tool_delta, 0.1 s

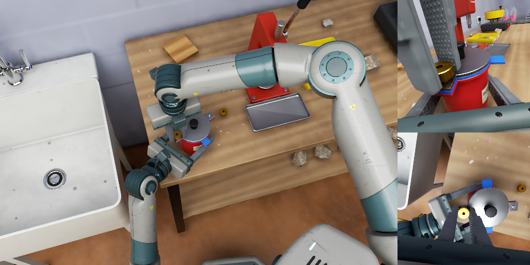R -57 931 452, 0 100 1, 92 0 40, 25. L 5 1013 504, 60 26 76, 78 0 -62, 89. Base. Camera 1055, 1 90 44, 100 -1 0

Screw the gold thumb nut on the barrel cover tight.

R499500500500499571475 L500500500499500500490 B500500500
